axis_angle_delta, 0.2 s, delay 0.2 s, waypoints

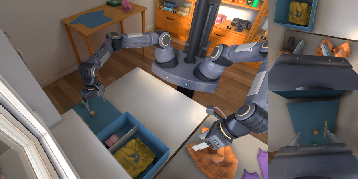R 661 -283 151, 10 -2 -100, 97 -22 10, 87. L 617 246 201, 16 -45 -88, -96 11 -24, 60. Base. Camera 977 216 814, -55 -41 -72, -54 84 -6

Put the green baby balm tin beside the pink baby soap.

right position: -2.0 -7.8 -1.4; rotation: -0.06 -1.00 -0.06 0.8
left position: 0.0 0.0 0.0
base: 0.0 0.0 0.0
